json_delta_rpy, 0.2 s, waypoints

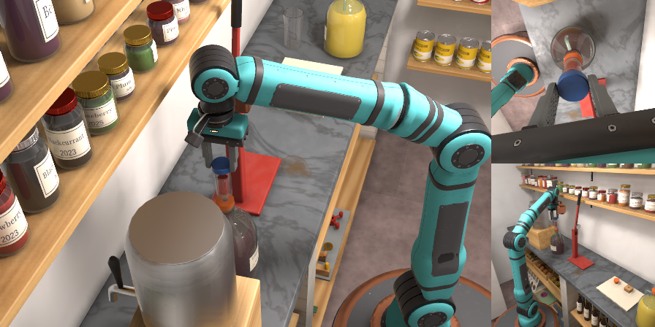R 476 315 358, -1 0 -100, 96 26 0, 41. Base. Camera -77 1099 1284, 38 -61 -70, -86 -50 -4

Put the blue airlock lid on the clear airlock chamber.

{"arm": {"position": {"x": -1.3, "y": 1.1, "z": -14.3}, "grip": 0.28}, "base": {"forward": 0.5, "left": 0.5, "turn_left": 0.0}}
